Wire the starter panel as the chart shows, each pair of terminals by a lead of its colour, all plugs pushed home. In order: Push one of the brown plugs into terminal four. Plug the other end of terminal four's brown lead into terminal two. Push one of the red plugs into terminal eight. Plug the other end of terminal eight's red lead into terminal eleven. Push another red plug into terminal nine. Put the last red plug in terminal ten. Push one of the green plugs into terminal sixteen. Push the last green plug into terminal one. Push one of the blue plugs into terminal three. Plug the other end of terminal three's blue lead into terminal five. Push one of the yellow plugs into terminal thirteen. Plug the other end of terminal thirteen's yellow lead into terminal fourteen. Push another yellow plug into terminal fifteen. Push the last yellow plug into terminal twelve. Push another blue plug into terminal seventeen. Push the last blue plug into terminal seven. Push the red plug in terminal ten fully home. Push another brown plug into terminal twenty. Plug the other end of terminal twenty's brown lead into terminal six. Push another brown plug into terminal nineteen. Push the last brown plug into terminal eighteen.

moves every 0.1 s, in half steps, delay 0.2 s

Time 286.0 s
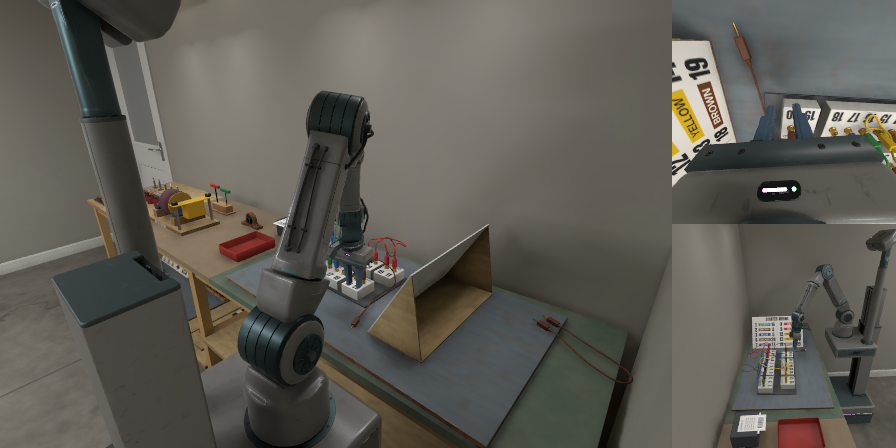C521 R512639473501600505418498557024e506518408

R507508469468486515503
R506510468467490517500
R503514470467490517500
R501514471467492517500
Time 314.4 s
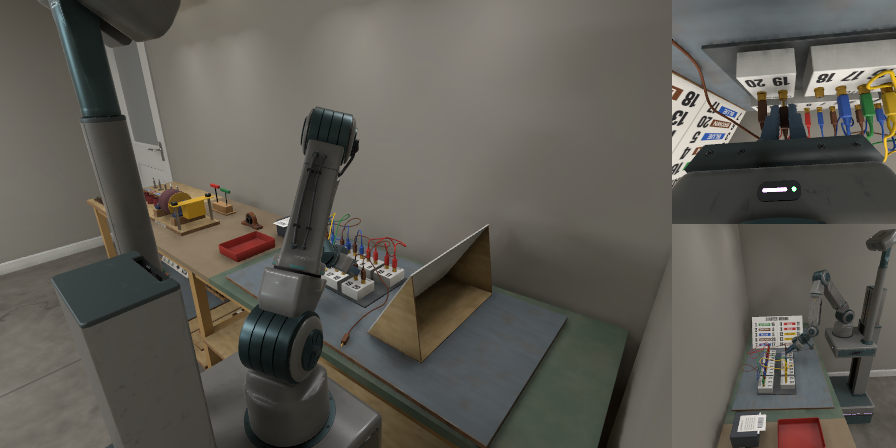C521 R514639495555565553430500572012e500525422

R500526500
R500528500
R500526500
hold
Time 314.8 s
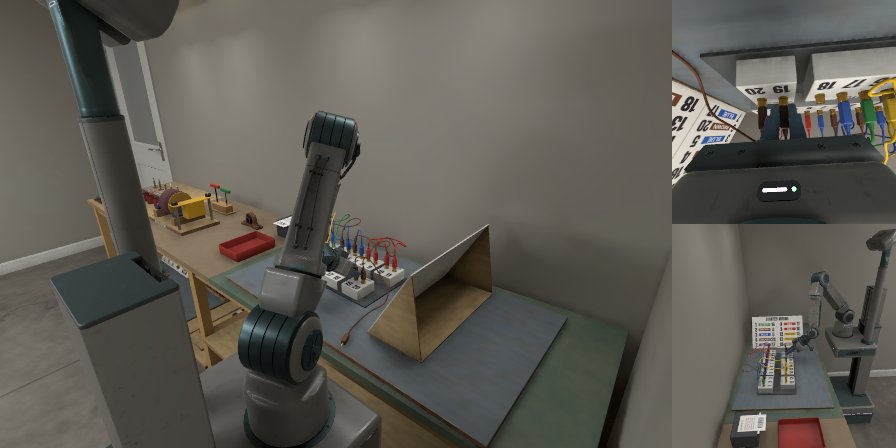C521 R514641494555564554430500572012e501527424

R500522500
R500510500
R500498500
R498494500
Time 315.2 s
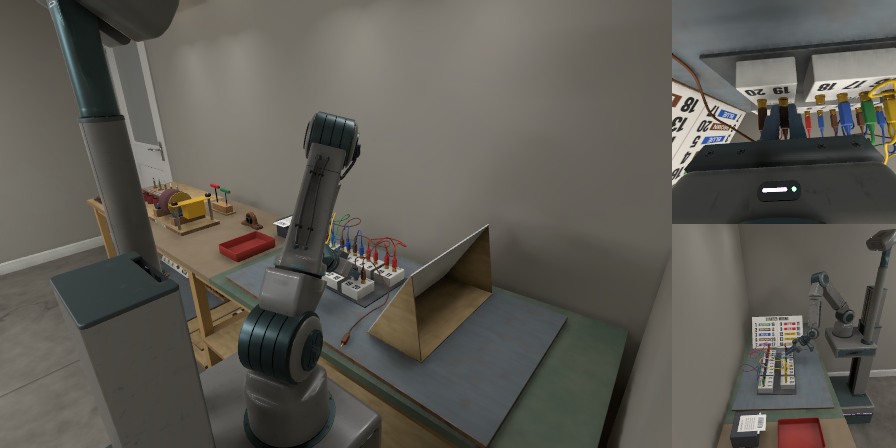C521 R514641494555564554430500572012e501527424

hold
R498494500
hold
R498494500500500500510
R498494500500500500505
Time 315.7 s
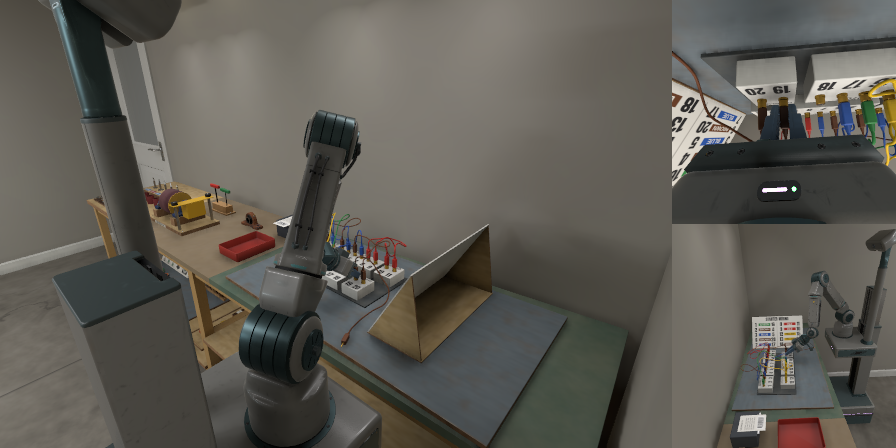C521 R514641495554566553430500571012e501526423

hold
hold
hold
hold
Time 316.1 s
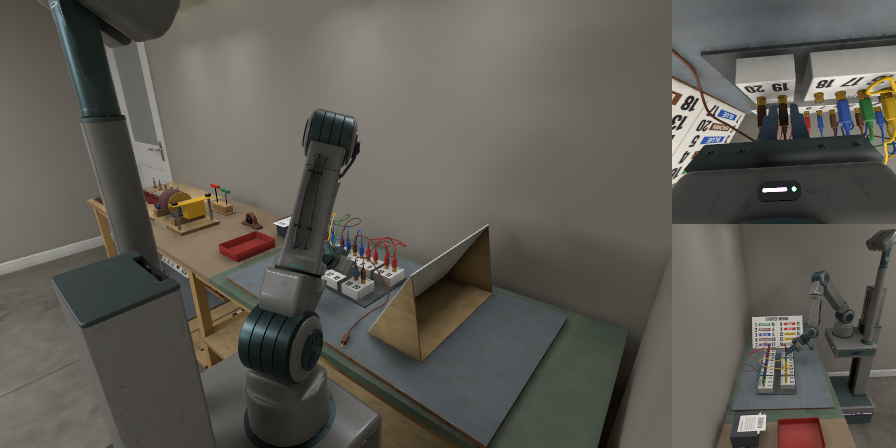C521 R513641495554566553430500571017e500526423

hold
R486480480495500503500
R475462459490498508500
R477470451480498514500
R489496452471498520500
R496510458466496523500
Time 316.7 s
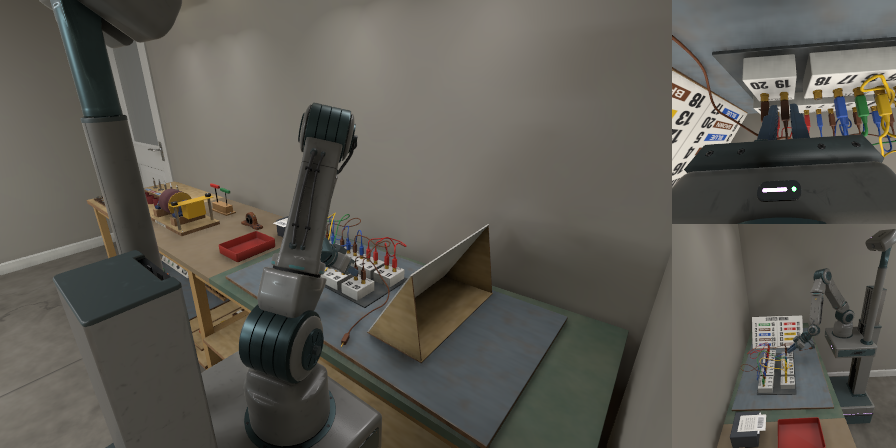C521 R510636489551570550429501571017e497519414

R496510458468496521500
R497510460466494521500
R497514460464494520503
R498514458465494518500
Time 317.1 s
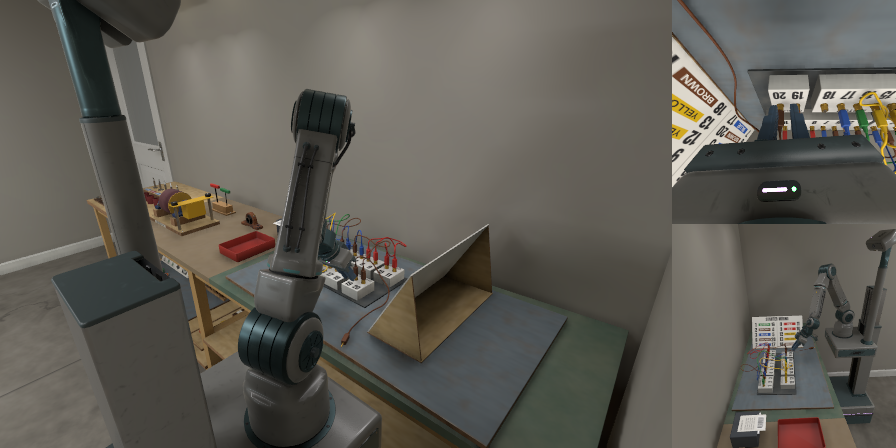C521 R509637480538586533427506568017e498516408

R496512456465492518500
R498510458465490518500
R500510459465490518504
R501510461467488517500
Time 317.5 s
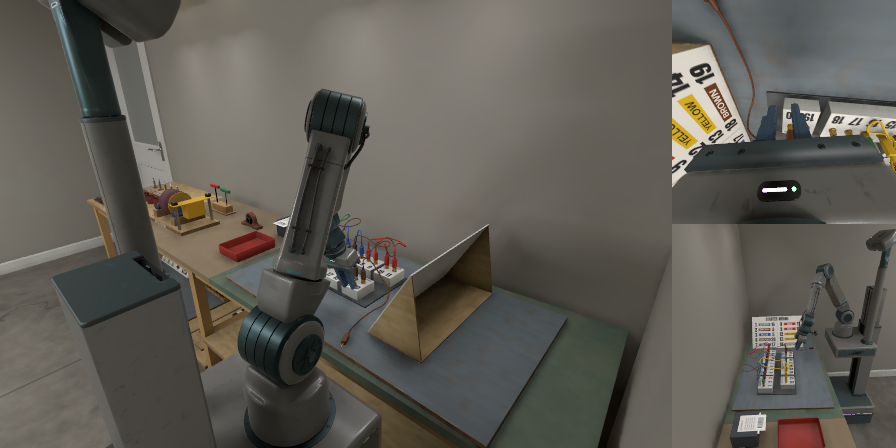C521 R508639471524596511422513561020e507518407

R503510462467486517500
R502512459468486521500e556530505
R498512456472486524503e557532501
R495512452473488526500
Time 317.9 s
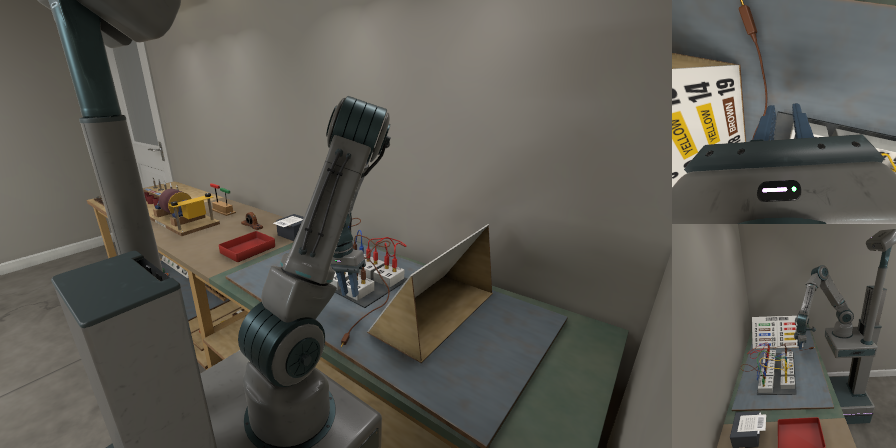C521 R509642463512599489415516550024e517523408

R493510451472490524500
R491510451470490524500
R491508451470492524500
R493506451470494522500
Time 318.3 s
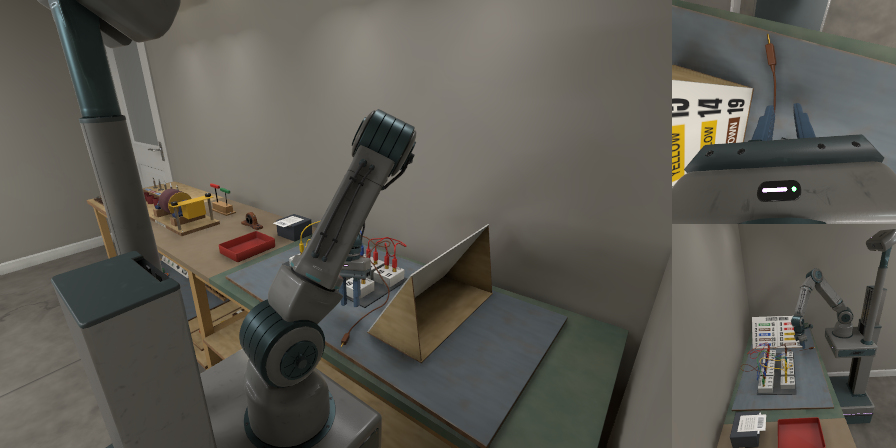C521 R508644453496595469409509540027e527530408

R494506455473494520500
R494504464478494515500
R496502474483496510500
R498502483488498507500
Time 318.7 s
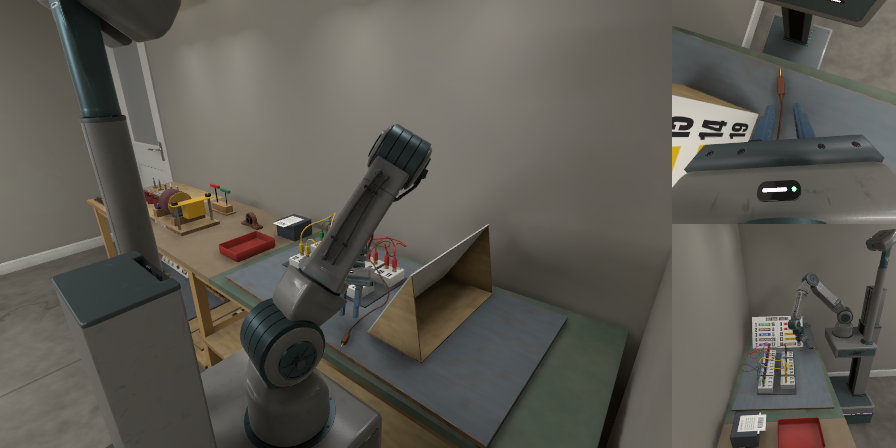C521 R506645443484585450406502534027e533536411

R498502489493500504500
R499502494495500503500
R499500496e508508500
R500500498
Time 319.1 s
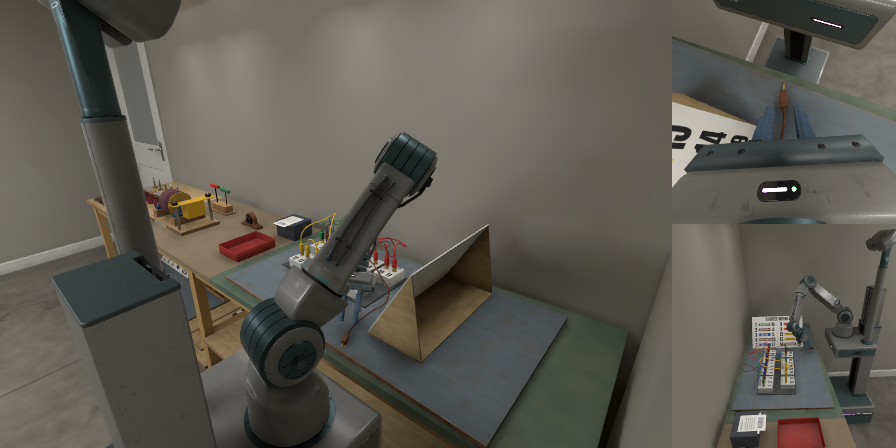C521 R506646440481580443405500532027e535538412

R501500496
R500500498498500500500
R500500500
hold
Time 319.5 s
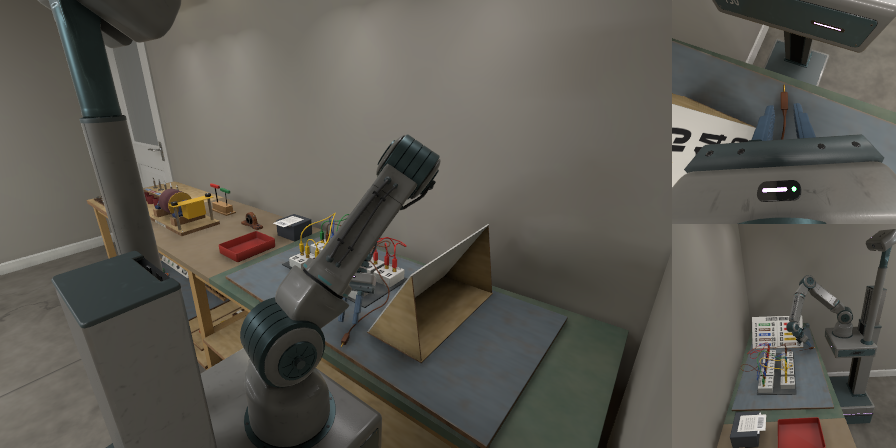C521 R506646439480579442405500532027e536539412

hold
R494520482498504501500
R489538469495510503500
R488540466495508503500
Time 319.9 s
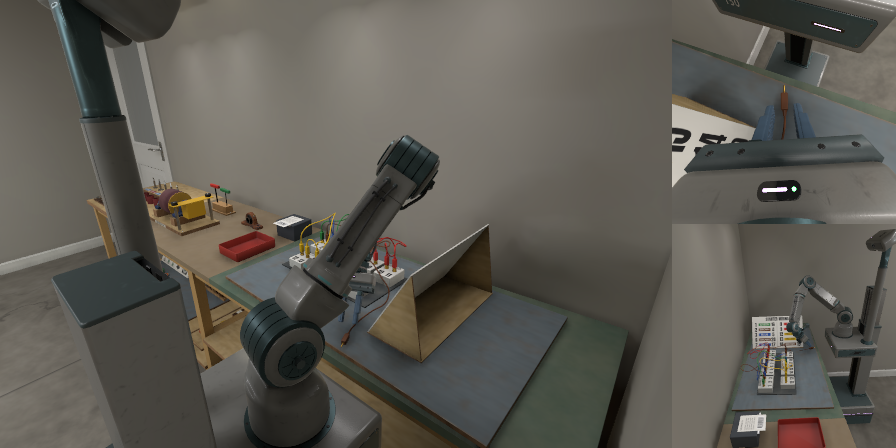C521 R505646439480579442405500532027e536540412

R490530473
R493520486
R497514495
R500508500
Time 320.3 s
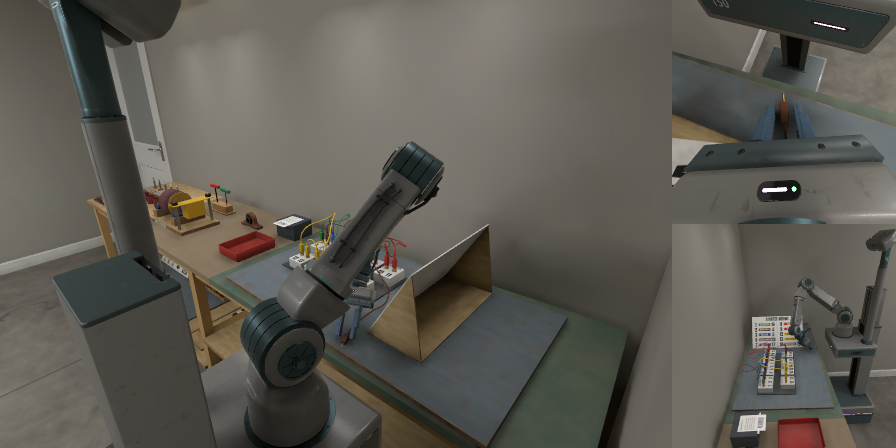C521 R503654433476577440407500537027e539543413

hold
hold
R500506500500502500473
hold
hold
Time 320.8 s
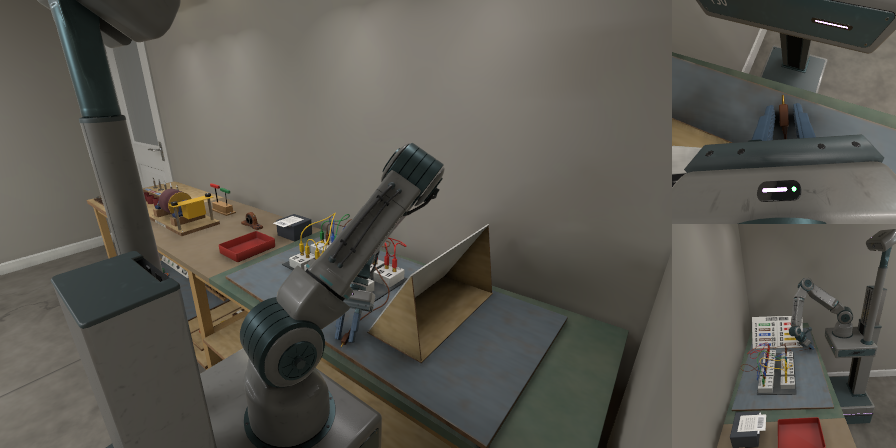C521 R503654432476577440407500536027e539543413

hold
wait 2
R501474504505500497500
R499444512509500496500e479454466
R497432530516504492500e469440460
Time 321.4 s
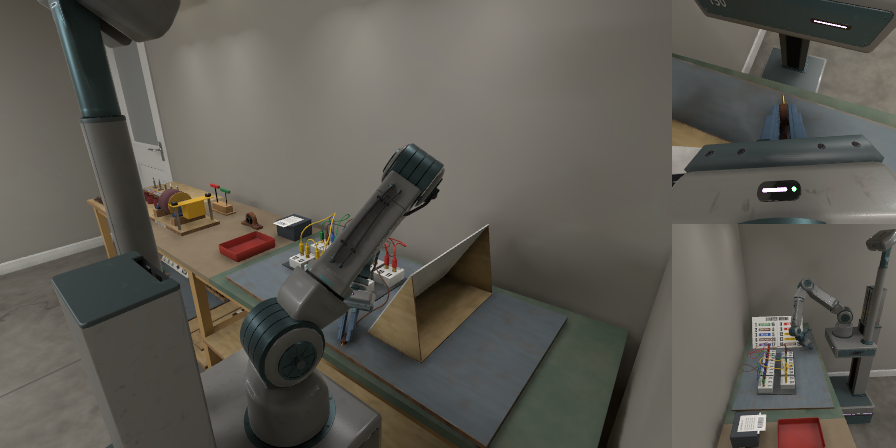C521 R503654433476577440407500537012e538542412

R495438548524506487500e459440464
R496446561531508483500
R494452560533508481500
R496454561531508481500
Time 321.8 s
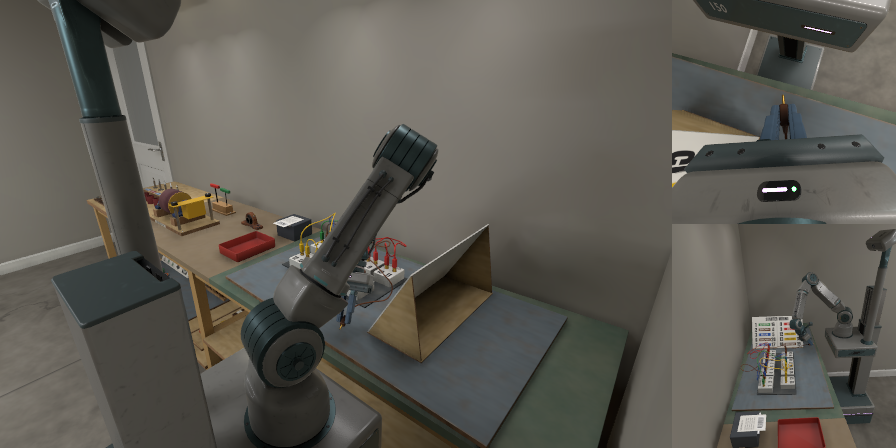C521 R502641440481586453408501540012e530529404

R496454561531510481500
R497454563531510481500
R498452561532508479500
R498452561530508478500
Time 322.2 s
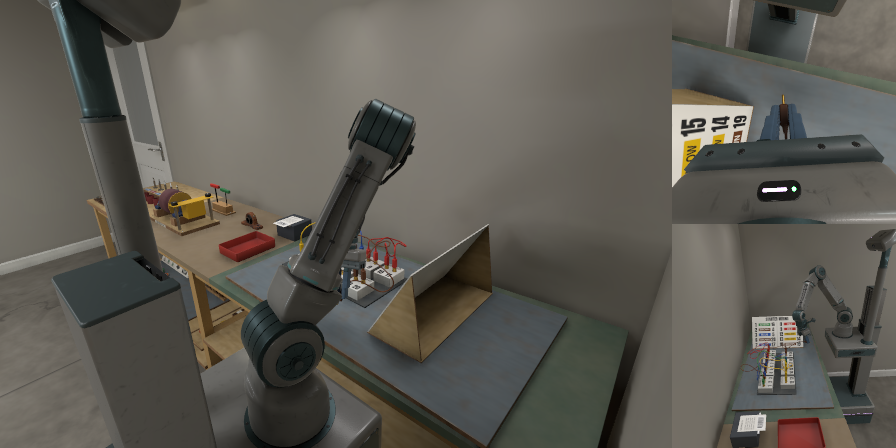C521 R501631453491596475412504547012e518519398

R498452561530510478500
R500458560530510478500
R500466560530510478500
R501474558530510478500
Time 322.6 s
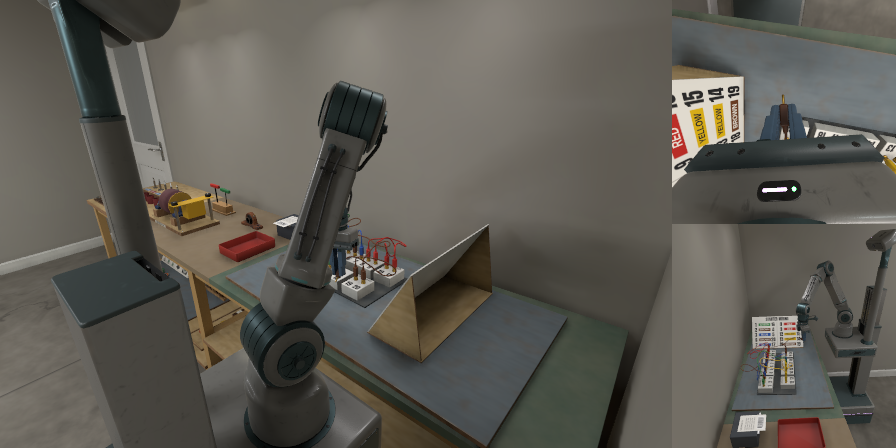C521 R501620466506600497416506554012e506513395

R504482559532508479500
R505490557532508479500
R505496555532508479500
R507502555530508478500
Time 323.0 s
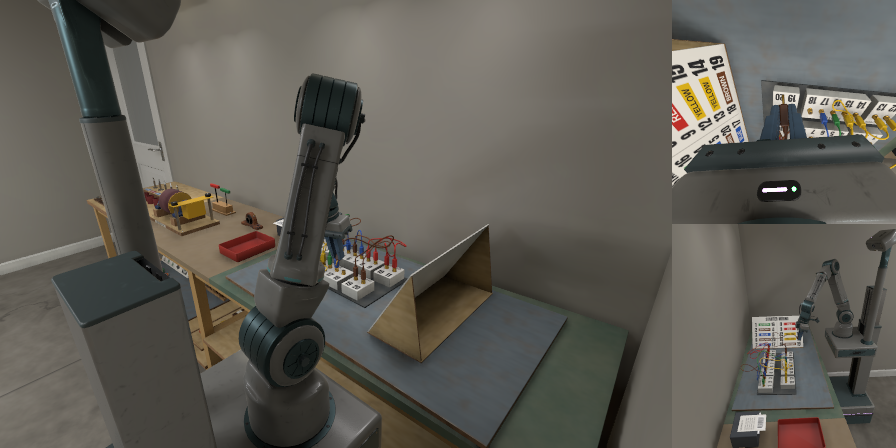C521 R501616479522596518421506561012e498511395

R507506555530508478500e486508532
R509510556532508479500e489512538
R510514554532506477500
R508518551530506476500
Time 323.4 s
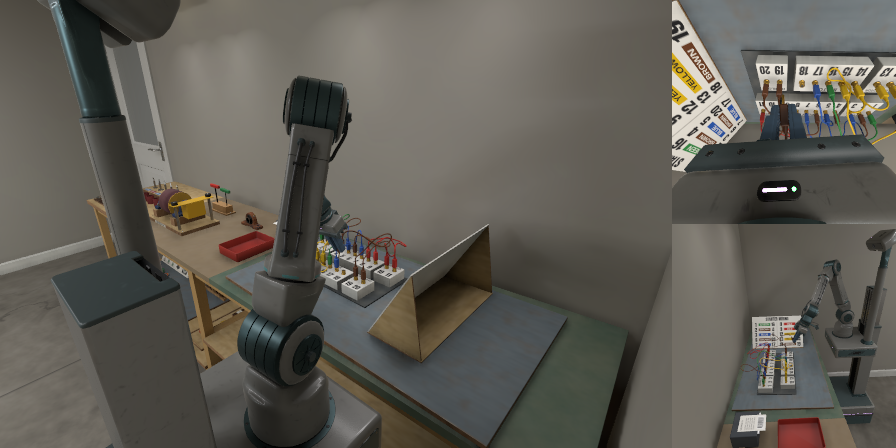C521 R502616491537585536426504567012e494513402

R507526549528506476500
R506544543523504481500
R505558530518502486500
R503556515
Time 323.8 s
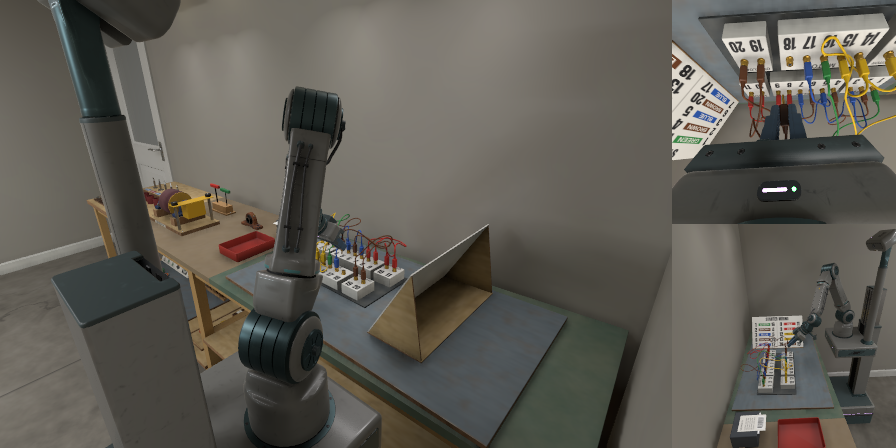C521 R504621501552569551429501571012e493519415

R499542504
R500528498
R502520499
R500512500
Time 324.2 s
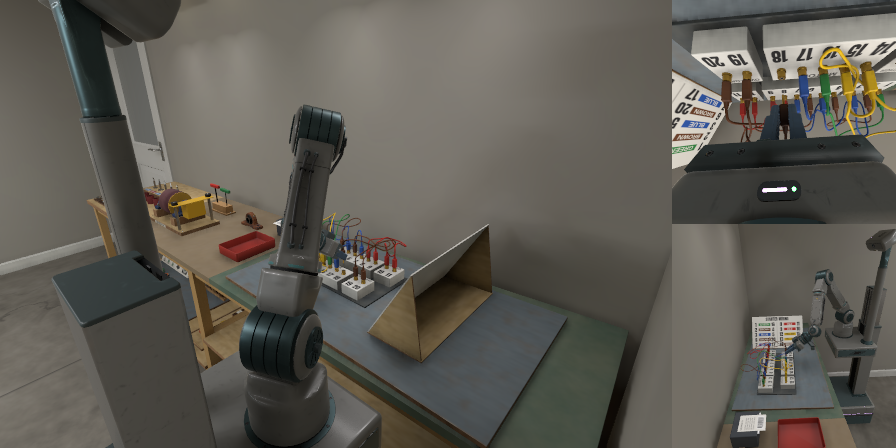C521 R504632504555563554430500571012e494525423

R500508500
hold
R500504500
R500502500
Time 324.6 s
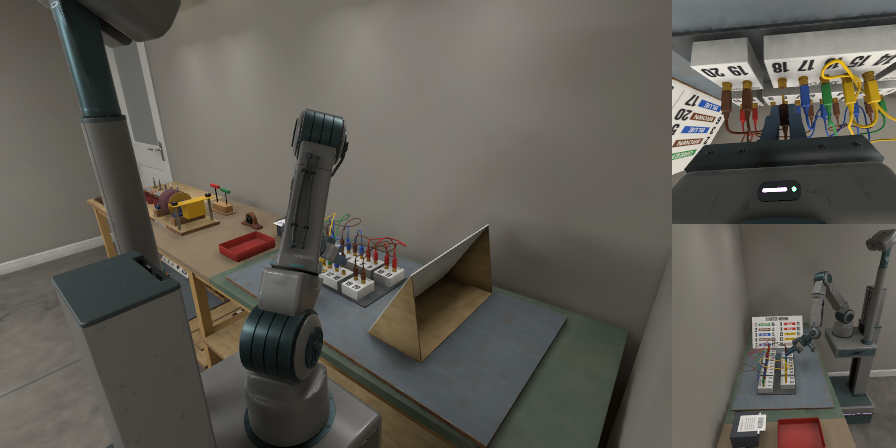C521 R504634504555563554430500571012e495526425

hold
hold
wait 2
R500504500
R500508500
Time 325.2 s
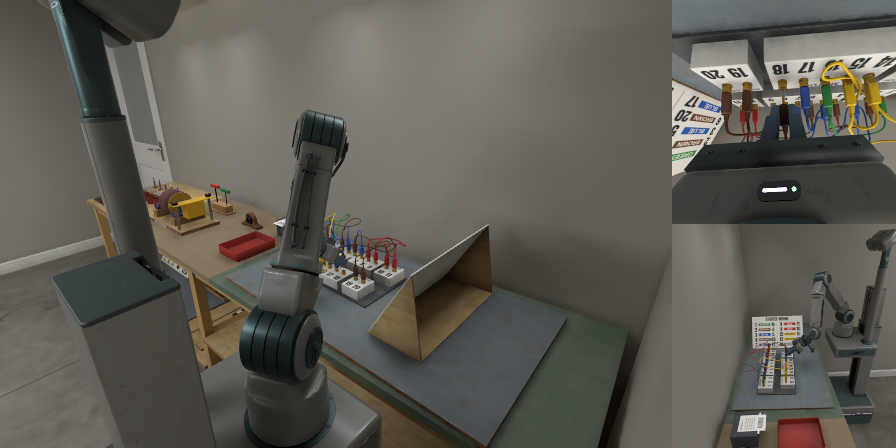C521 R504635504555564554430500571012e495526425

R500510500
R500510500
R500510500
R500510500
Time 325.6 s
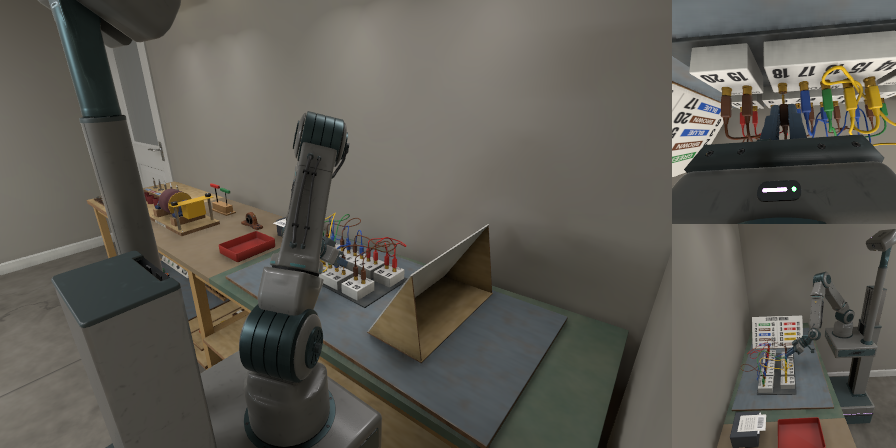C521 R504637504555563554430500571012e495527427

R500510500
hold
hold
R500510500
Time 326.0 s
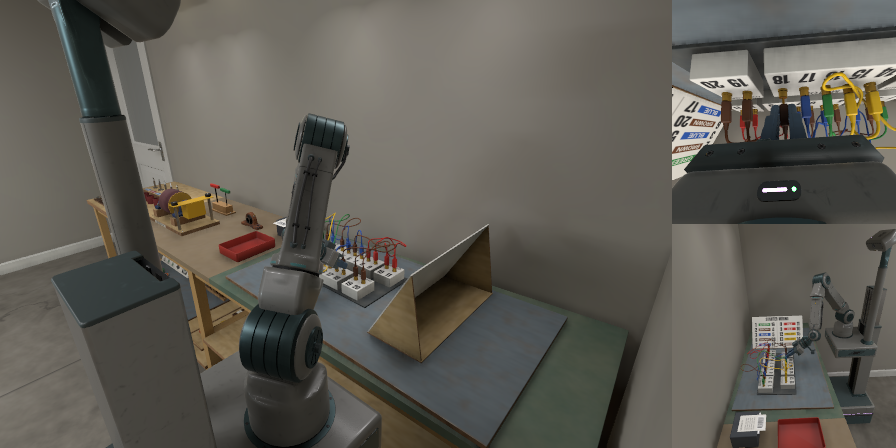C521 R504638504555564554430500571012e495528428

R500520500
R500524500
R500524500500500500500
R500524500
R500522500
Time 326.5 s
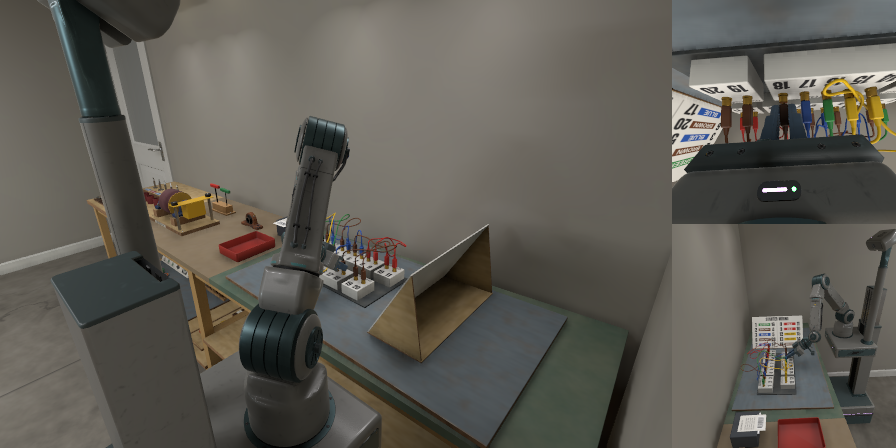C521 R504641504556563555430500571012e495530430

R500524500
R500522500
R500510500
R500498500
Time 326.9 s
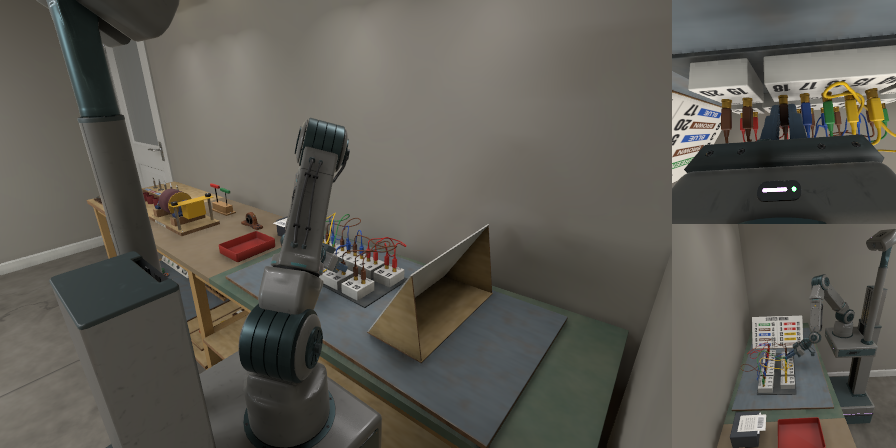C521 R504641504556561555430500572012e495531430

R500494500
hold
hold
R500494500502500499510
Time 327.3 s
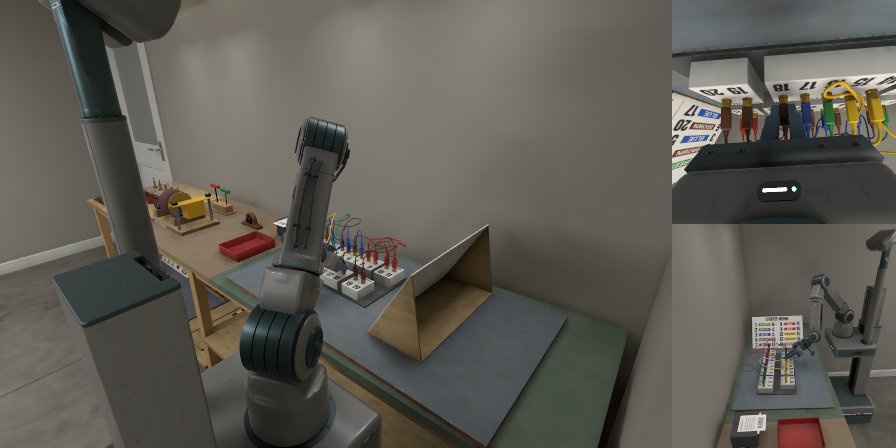C521 R504641504555564554430500571012e496530429

R500494500502500499505
hold
hold
hold
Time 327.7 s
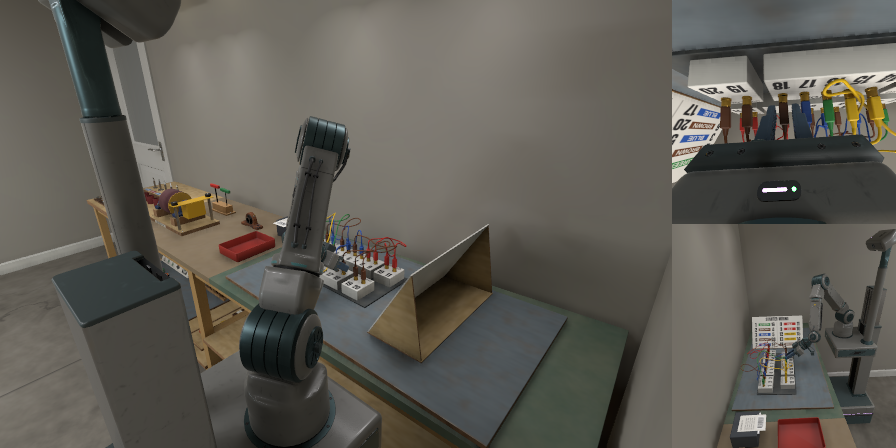C521 R504640504555563555430500571017e495530429

hold
R485472484497500503500
R472444471492500508500
R476430472484502515500
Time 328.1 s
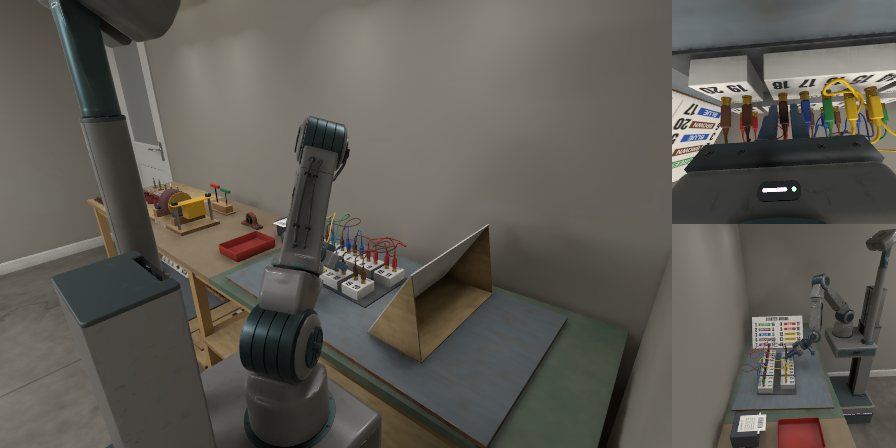C521 R503638503555564554430500571017e495528427

R487438485478502522500
R493444494475500527500
R493444494473500528500
R495444497473500528500e533488465
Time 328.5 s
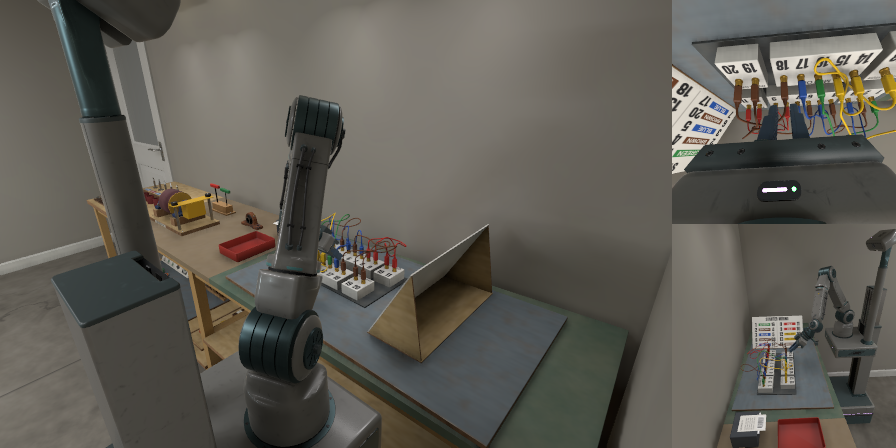C521 R499624499545578544430500572017e494518413

R495444497473500526500e539496474
R495446495473500526500
R492446492473500526500
R491448494475500527500
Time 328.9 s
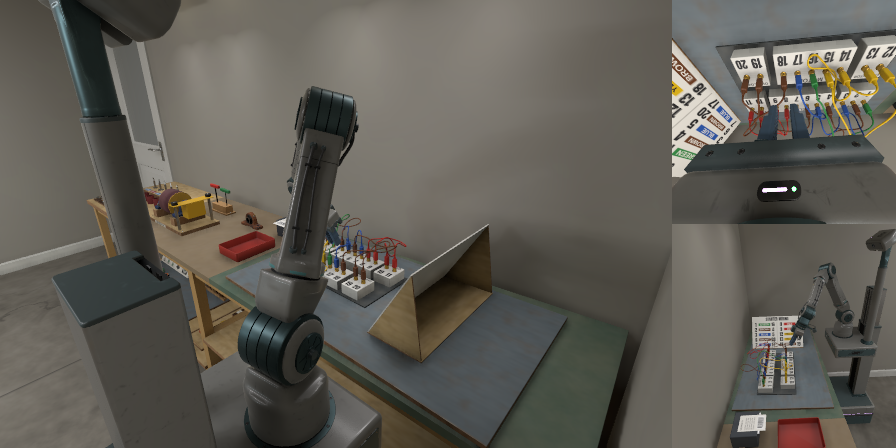C521 R498612498528592527430500572017e500516407

R493452494478500523500
R495464495483500519500
R497474497487500513540
R499484498492500508540
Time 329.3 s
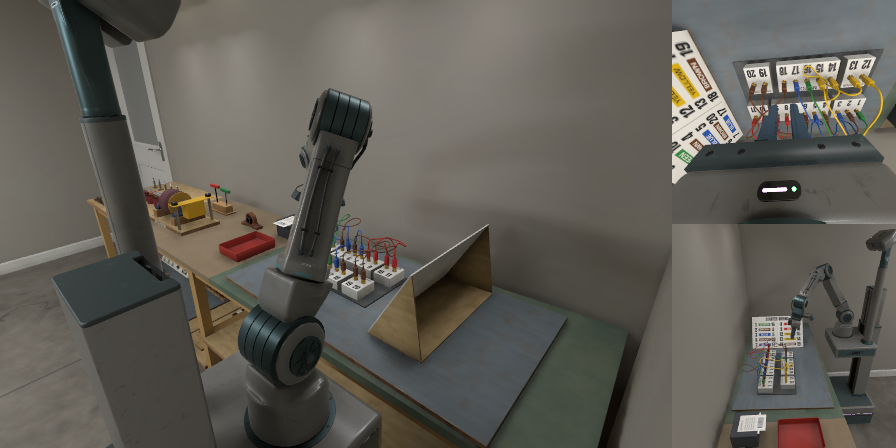C521 R497602497512599512430500572017e506518407

R500490498495500505540
R500494498498500501540
R500496500498500501540
R500498500498500501520
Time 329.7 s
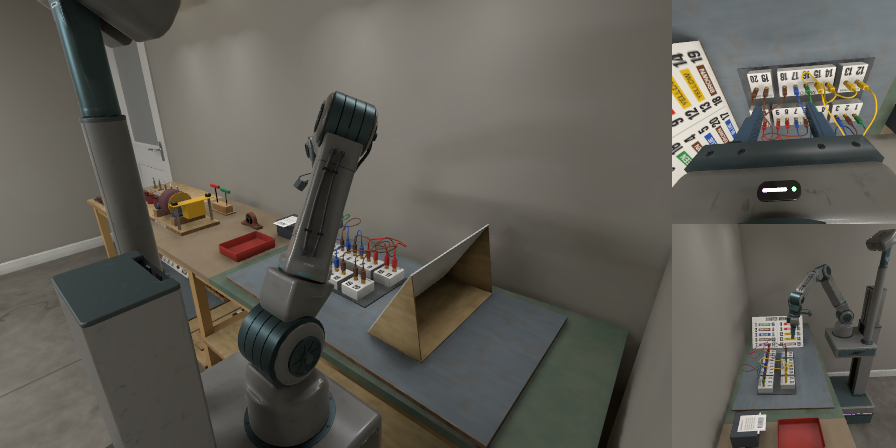C521 R496599496508599508430500571090e507519408

R500498500
hold
hold
hold
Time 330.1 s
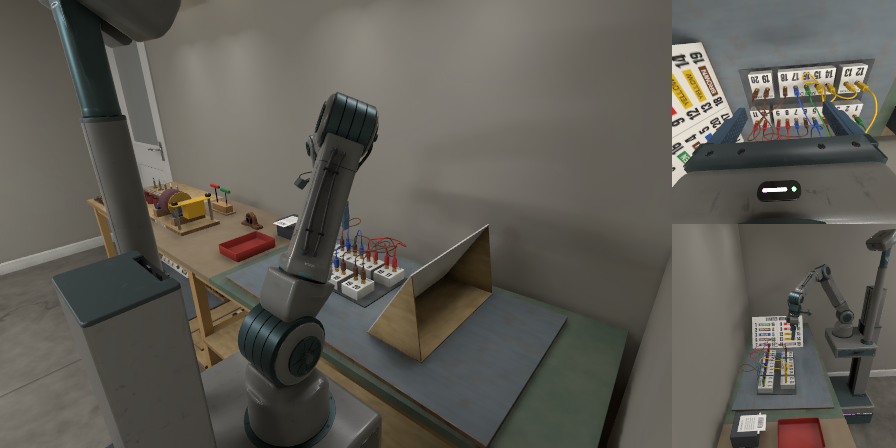C521 R496599496507600507430500571110e508519408

hold
hold
hold
hold
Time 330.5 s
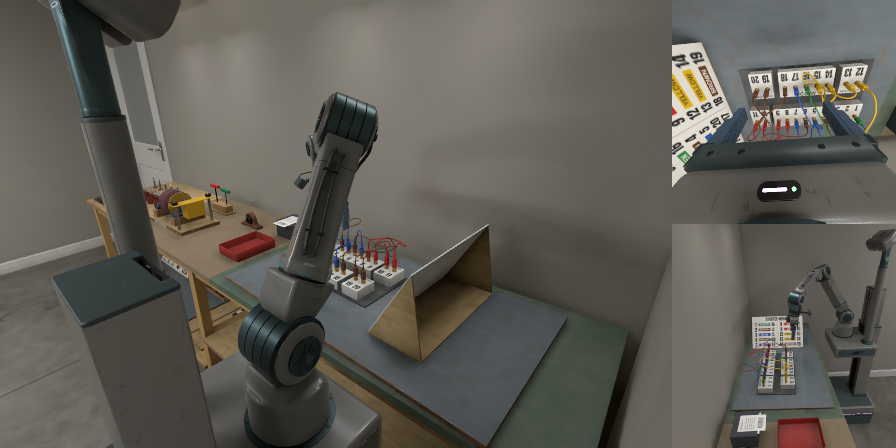C521 R496599496507600507430500571110e508519408

hold
hold
hold
hold
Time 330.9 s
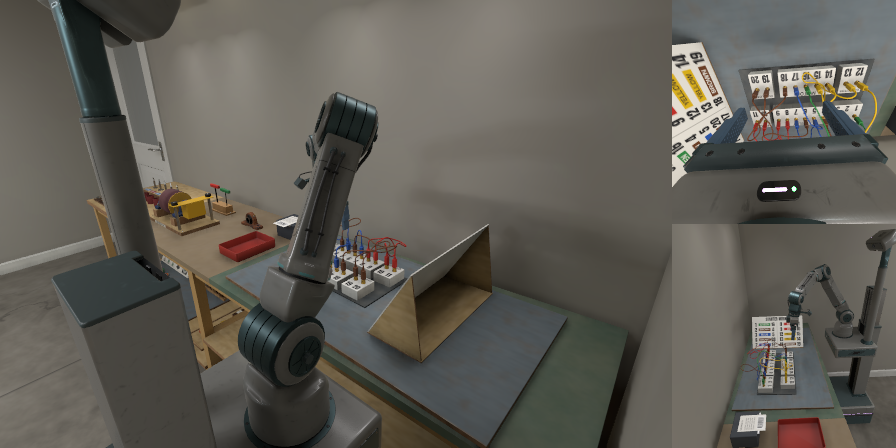C521 R496599496507600507430500571110e508519408

done
